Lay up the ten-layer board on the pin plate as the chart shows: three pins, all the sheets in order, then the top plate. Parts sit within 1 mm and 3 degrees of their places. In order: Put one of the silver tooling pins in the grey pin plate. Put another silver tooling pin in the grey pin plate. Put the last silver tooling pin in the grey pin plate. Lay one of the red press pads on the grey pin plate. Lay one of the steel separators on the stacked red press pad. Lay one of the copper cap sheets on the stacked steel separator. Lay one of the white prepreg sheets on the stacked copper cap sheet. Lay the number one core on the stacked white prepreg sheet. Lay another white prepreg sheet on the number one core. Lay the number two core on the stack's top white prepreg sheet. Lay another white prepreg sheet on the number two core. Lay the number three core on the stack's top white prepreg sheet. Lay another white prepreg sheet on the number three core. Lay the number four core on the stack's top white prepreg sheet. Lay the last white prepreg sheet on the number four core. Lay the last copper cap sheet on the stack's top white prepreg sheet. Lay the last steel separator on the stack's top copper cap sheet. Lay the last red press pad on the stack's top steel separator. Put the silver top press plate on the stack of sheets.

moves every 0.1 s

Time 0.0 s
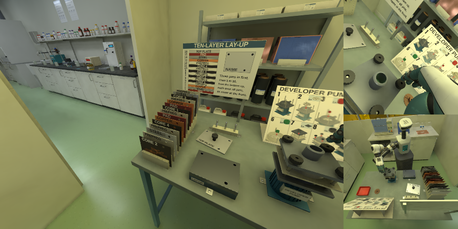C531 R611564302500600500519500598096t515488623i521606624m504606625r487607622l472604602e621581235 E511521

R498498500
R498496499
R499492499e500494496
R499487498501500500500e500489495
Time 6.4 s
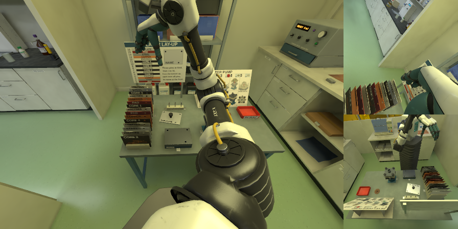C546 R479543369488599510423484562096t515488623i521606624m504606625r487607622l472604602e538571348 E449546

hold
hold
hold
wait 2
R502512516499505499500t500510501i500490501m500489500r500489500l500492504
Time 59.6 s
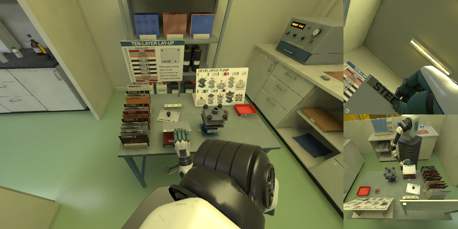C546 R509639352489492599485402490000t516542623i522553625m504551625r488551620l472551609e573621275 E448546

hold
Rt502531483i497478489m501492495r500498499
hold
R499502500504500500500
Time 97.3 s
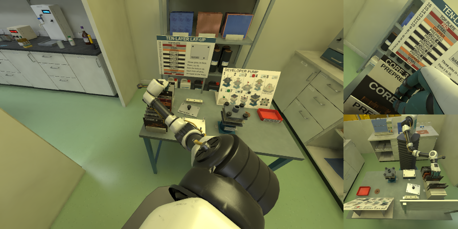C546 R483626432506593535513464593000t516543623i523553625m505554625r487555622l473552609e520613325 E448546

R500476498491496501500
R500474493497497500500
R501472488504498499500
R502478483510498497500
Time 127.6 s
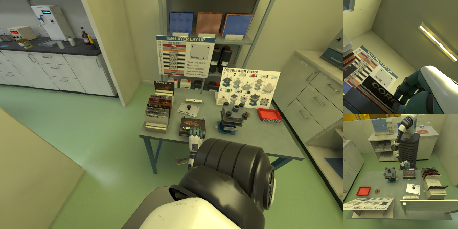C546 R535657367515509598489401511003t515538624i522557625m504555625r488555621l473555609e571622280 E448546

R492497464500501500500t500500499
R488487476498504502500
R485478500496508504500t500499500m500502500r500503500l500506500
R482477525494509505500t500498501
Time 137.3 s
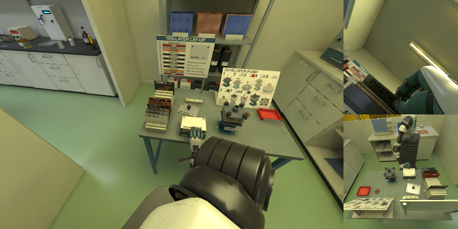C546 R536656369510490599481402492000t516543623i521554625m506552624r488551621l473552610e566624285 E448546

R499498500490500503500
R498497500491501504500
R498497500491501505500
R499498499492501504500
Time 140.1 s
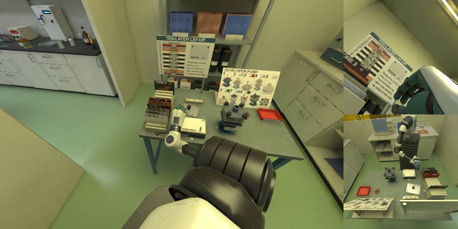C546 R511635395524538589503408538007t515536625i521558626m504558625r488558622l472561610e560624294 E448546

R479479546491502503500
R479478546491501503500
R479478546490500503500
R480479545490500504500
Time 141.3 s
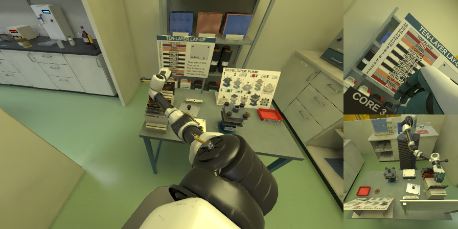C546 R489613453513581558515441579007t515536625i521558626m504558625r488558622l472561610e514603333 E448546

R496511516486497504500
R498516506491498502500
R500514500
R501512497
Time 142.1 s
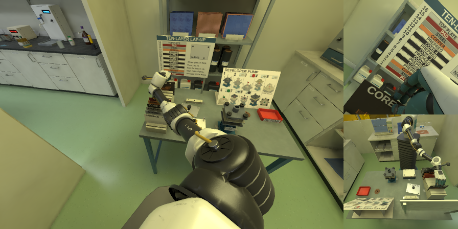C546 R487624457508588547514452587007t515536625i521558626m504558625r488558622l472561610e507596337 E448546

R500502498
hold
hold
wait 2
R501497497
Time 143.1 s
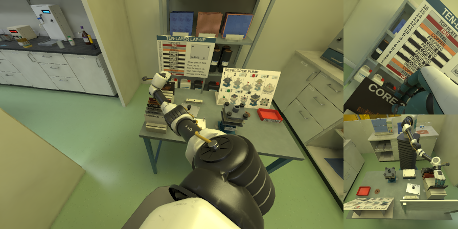C546 R487625457508588547515452587007t515536625i521558626m504558625r488558622l472561610e508597337 E448546

hold
hold
Rt500506500i500494500m500495500r500495500l500494500
hold
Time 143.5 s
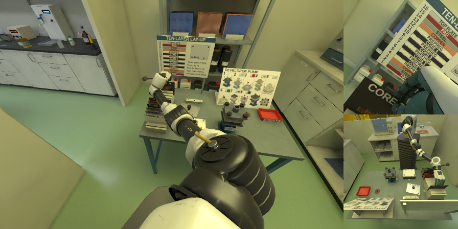C546 R488625456508588547514452587003t515538625i521555626m504556625r488556622l472558610e508597336 E448546

Rt500506500i500494500m500495500r500495500l500494500
Rt501508497i500495498m500499499r500498499l500494500
Rt502523490i499487494m500496497r500496498
Rt505536480i498481490m501492495r501495498
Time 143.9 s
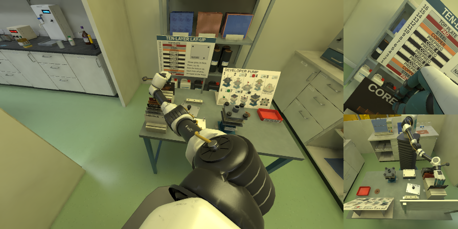C546 R488625456508588547514452587000t515540624i521552625m504554625r487555622l472552610e508597336 E448546

R500494499499500500500t505538478i498480490m501491495r501494498
R500489499498500501500t505537479m501491495l501498499
R501485500495500502500i496480490r501493497
R502482500492499501500i497479490
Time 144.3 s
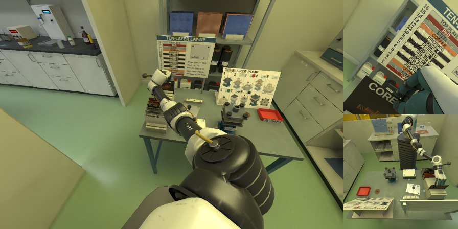C546 R488621457507591541515458590000t516542624i522552625m505553625r487555622l473550609e507595338 E448546

R501479500490497501500
R501478498490497501500
R500476495495497500500
R500476488503497499500
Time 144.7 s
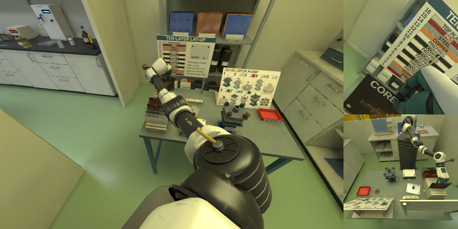C546 R487613456505595532510467594000t516542624i520553626m505553624r488552621l473550609e506588341 E448546

R501477482509498498500
R505480479514499497500t504534480i499477488r500498499
R507484479517499496500
R509488479518498496500
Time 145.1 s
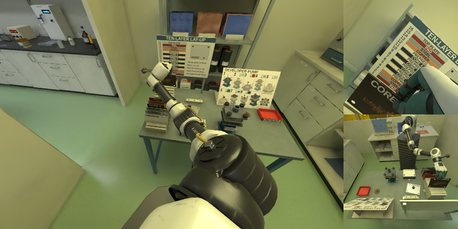C546 R490605449508585552506448585000t516542624i521553626m505552624r488551621l473550609e518601336 E448546

R512488479518499497500
R515489479518499497500
R518490479518499497500
R523492478517499496500
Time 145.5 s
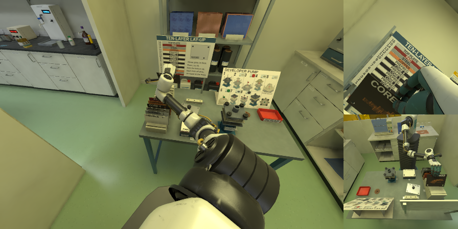C546 R497601441511568572502427569000t516542624i521553626m505552624r488551621l473550609e536609329 E448546

R524497475517500496500
R520507470516502497500
R516517465515503497500
R513524461515504497500m500493497
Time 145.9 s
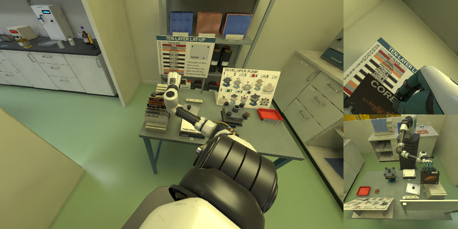C546 R505605428516549586499413550000t516542624i521553626m505552624r488551621l473550609e555610322 E448546

R513528458514504497500
R514528456513503497500
R516526457513502498500
R518526457513501498500
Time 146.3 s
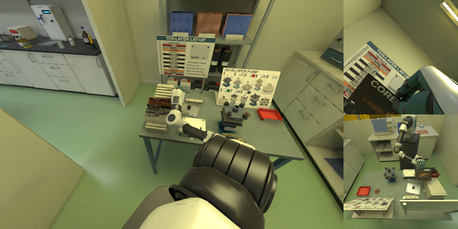C546 R511616410521531593498405532000t516542624i521553626m504552624r488551621l473550609e564614310 E448546

R519525456513500498500
R519523456513499498500
R520523456512499497500
R521522457512499497500
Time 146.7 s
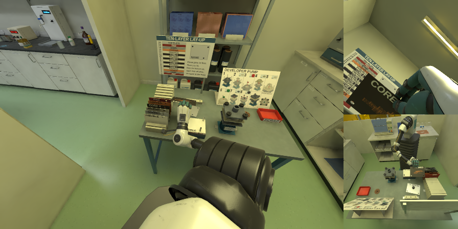C546 R520625391520513597494401514000t516542624i521553626m504552624r488551621l473550609e571616299 E448546

R522522457511498498500
R522522458510497498500
R522522461510497497500
R522523467509497497500
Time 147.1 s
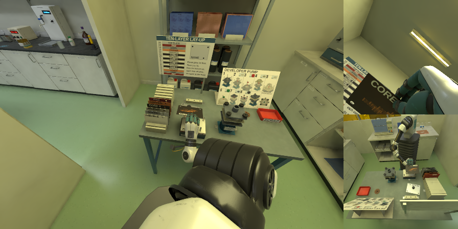C546 R529634374515497599490400498000t516542624i521553626m504552624r488551621l473550609e576616288 E448546

R519522475507497498500
R515521485504498498500
R509516493502499498500
R503508497
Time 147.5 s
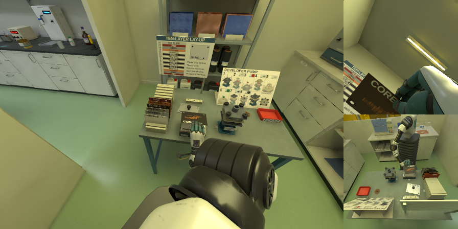C546 R535642368512491599488401493000t516542624i521553626m504552624r488551621l473550609e575618284 E448546

R500501499
hold
hold
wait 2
R497499501t503534480i498476487
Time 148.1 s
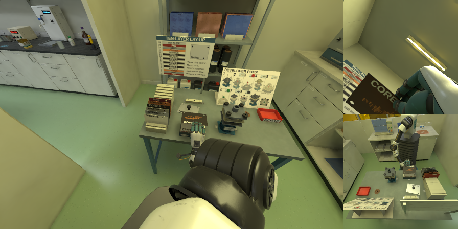C546 R535642368512491599488401493000t516542624i521553626m504552624r488551621l473550609e575618284 E448546

R497499502
hold
R498499501
hold
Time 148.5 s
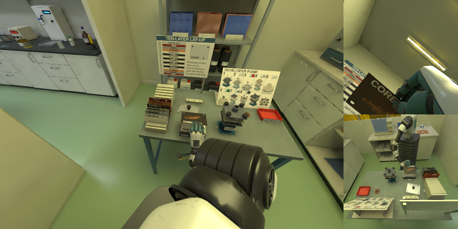C546 R535643369512491599488401493000t516542624i521553626m504552624r488551621l473550609e574618284 E448546

hold
R500509499504502498500
R501518499507503496500
R499516500505502496500
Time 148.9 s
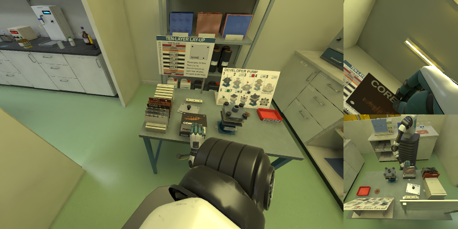C546 R535647369514486598485402488000t516542624i521553626m504552624r488551621l473550609e569622285 E448546

R498509500
R499506499
R499506499500500500500
R499507500t502534481m500494498
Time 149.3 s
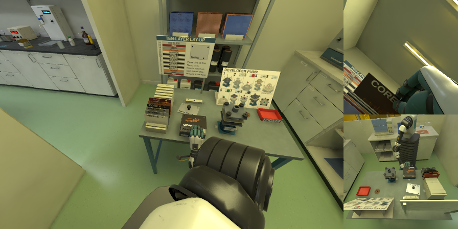C546 R536651369514484598484402486000t516542624i521553626m504552624r488551621l473550609e566624286 E448546

R498508500
R498508500499500500500
R499507500497499500500
R499503501494499501500
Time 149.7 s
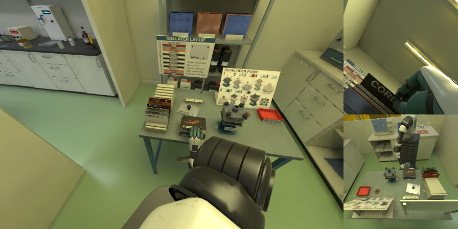C546 R536655369514486598484402488000t515542624i521553626m504552625r488552621l473550609e563625286 E448546

R499500500492500502500
R499498500490501502500
R499498500490501502500
R499497500490500502500
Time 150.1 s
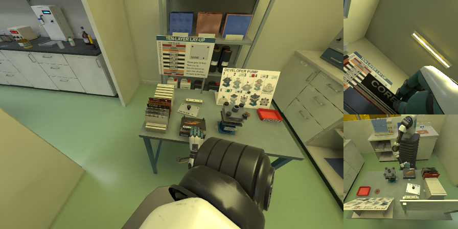C546 R536655369515500599487401502000t515542624i521553626m504552625r488551621l473550609e568623282 E448546

R498498499490500502500
R498498499
R499498500498500500500
hold
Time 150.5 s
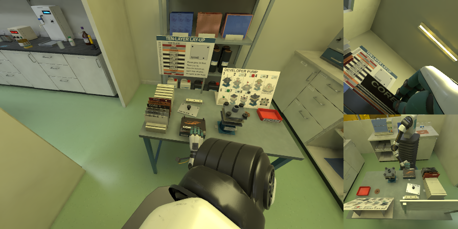C546 R535655369515509598489401511000t515542624i520553625m504552625r488551620l473550609e572621280 E448546

R499499500
Rt501527487i499481491m501495497r500499500
Rt500509496i500493497m500498499
Rt500499500i500501500m500501500r500501500l500501500
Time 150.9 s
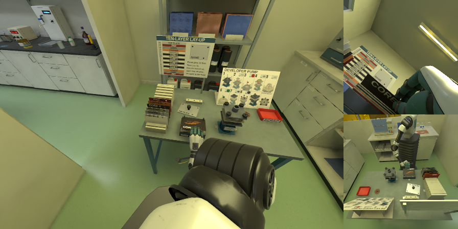C546 R536656369515509598489401511000t515541624i521553625m504552625r488551621l473550609e572621280 E448546

Rt500497500i500503500m500503500r500504500l500504500
Rt500496499i500505500m500506500r500506500l499505500
Rt500497499i500504500r500504500l500505500
Rm500502500
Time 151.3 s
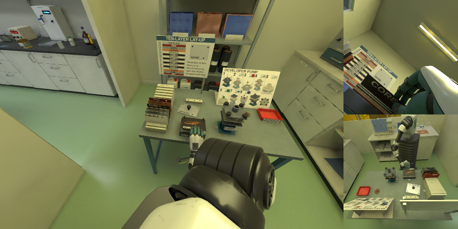C546 R536656369515509598489401511005t515538623i521558625m504558625r488556620l473555609e572621280 E448546

Rl500501500
R498499496t500498501
R495499479
R491497463499501500500t500498501
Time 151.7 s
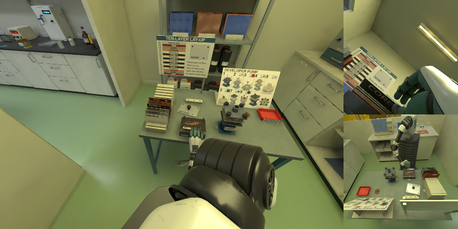C546 R534656363515510598489401512007t515536624i521558626m504557624r488556620l473556609e572621278 E448546

R488487467496502501500
R483476483493503503500r500501500l500505500
R474472503490504504500m500501501r500502501
R466474517487504505500
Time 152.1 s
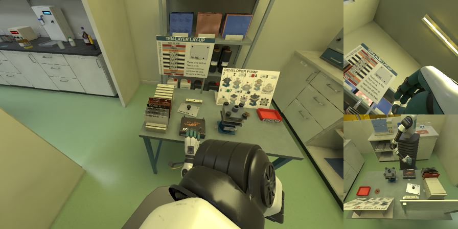C546 R526647359519523595495403524008t515535624i521558626m504558625r488557621l473560609e575619271 E448546

R463476526486504505500i500499500
R463477529487503505500
R463479530487502505500
R463479531487502505500
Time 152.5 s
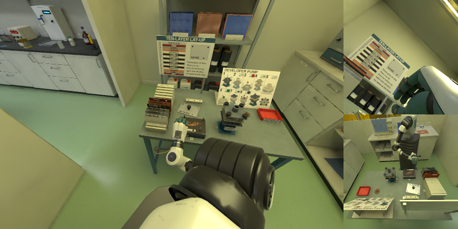C546 R511639371521543588504410544008t515535624i521558626m504558625r488558621l473561609e567625275 E448546

R464480530487502505500
R464481531486501505500
R464482532486500505500
R464482532486499506500
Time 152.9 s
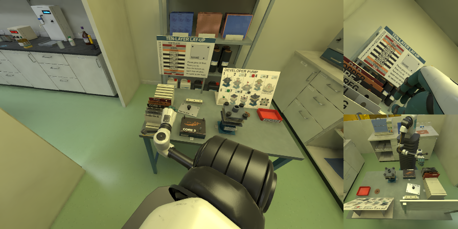C546 R496632385518562577511421561008t515535624i521558626m504558625r488558621l473561609e551631284 E448546

R464483531485499506500
R465485530484499505500
R469491527483499504500
R473497523483499504500
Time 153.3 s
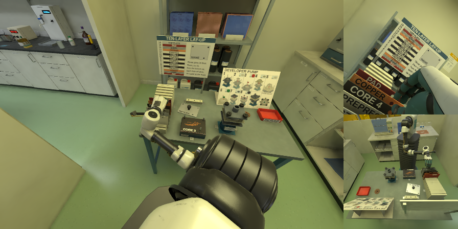C546 R482628396511580559515440578008t515535624i521558626m504558625r488558621l473561609e531631296 E448546

R481507515485498503500
R489515508488498502500
R496517503493499501500
R499513500
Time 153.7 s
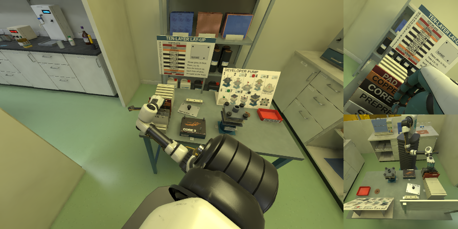C546 R477635400508588547514452587008t515535624i521558626m504558625r488558621l473561609e524629302 E448546

R500511498
R500509498
R500507499
R500505499
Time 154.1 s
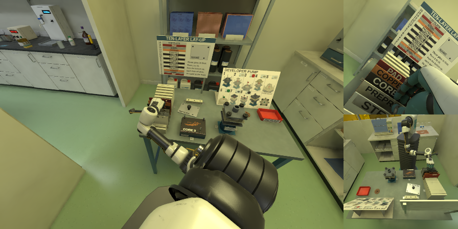C546 R477639400508588547514452587008t515535624i521558626m504558625r488558621l473561609e524630300 E448546

R500504499
R500502499
R500501499
hold
R500500499t499499501
Rt499498501
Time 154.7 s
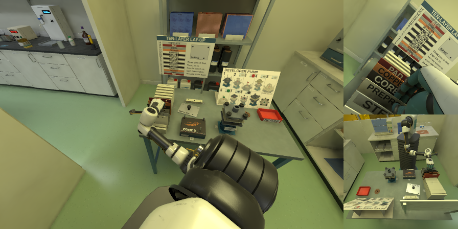C546 R477640400508588547515452587006t515537624i521558626m504558625r488558621l473561609e525630300 E448546

Rt499503501i500494500m500495500r500495500l500496500
Rt500504500
Rt500505500i500494500m500494500r500495500l500496500
Rt501507497i500495498m500499499r500498499l500493500
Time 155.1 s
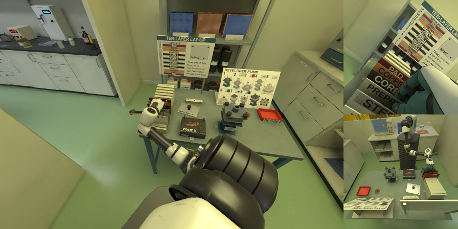C546 R477640400508588547514452587000t515538625i521554627m504554626r487555622l473556609e525630300 E448546

Rt502522491i499488495m501496497r501496498
Rt505535481i499481490m501492495r501494498
Rt505537480i499480490m501491495r501494498
R500493500498501501500t505536480i499480490m500490495r501494497l500499500
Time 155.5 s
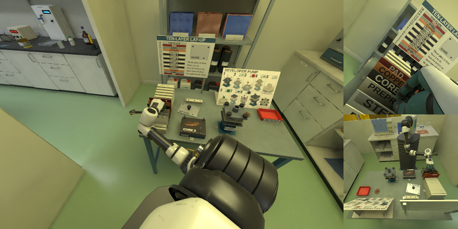C546 R478641399508588546514453587000t515542624i519552625m505553625r488555622l473551609e525630300 E448546

R500487501496501501500i500479490r501493497
R500483502493499501500
R500481501490497501500i498480490
R500480501489497501500
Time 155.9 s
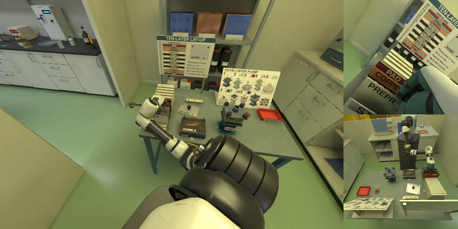C546 R478634400505594535513465593000t515542624i521552626m503553625r488554622l473550609e524628305 E448546

R500478500490497501500
R501474494495496500500
R503471488502496498500
R505476483509497497500i499478489
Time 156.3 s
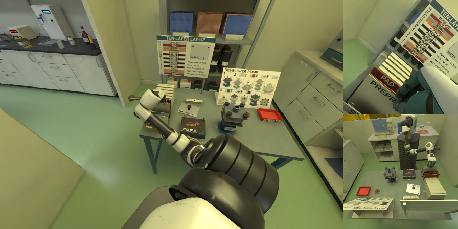C546 R479624397505595532507468594000t516542624i521553626m504552624r488551621l473550609e525625310 E448546

R508481480515498497500
R510485479518498497500
R512487479518499496500
R516489479518499496500m501493496r500499499
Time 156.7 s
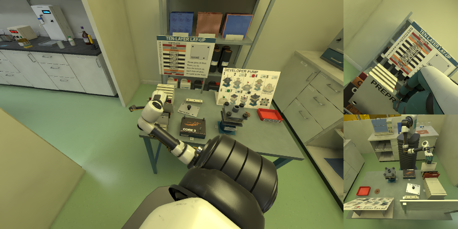C546 R483618390508583555503445583000t516542624i520553626m504552624r488550620l473550609e533630301 E448546

R519490478518499496500
R523491478518499496500
R526493478518500497500
R529493481517503498500
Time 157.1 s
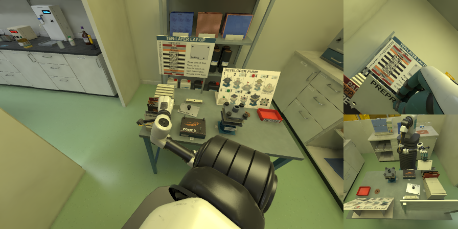C546 R494614381512565575499425566000t516542624i520553626m504552624r488551620l473550609e550629291 E448546

R530493486515506498500
R528497493514509498500
R526503499514512498500
R524511502515511498500
